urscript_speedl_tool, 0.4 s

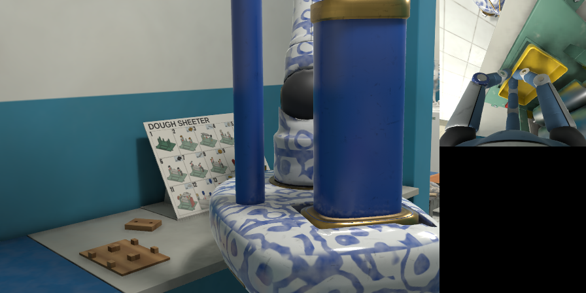R 218 363 1314, 0 100 3, -66 -2 75, 0, tips 0 -10 146, 6 4 146, -5 4 145. Base. Camera 407, 0 15 99, 100 3 0

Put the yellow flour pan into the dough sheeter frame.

speedl(in_tool([-0.003, 0.001, 0.001, 0.15, -0.07, 0.03]), a=5)
rq_move(254)
set_thumb([0.000, 0.000, 0.000])
set_index([0.000, 0.000, 0.000])
set_middle([0.000, 0.000, 0.000])
set_base([0.000, 0.000, 0.000])
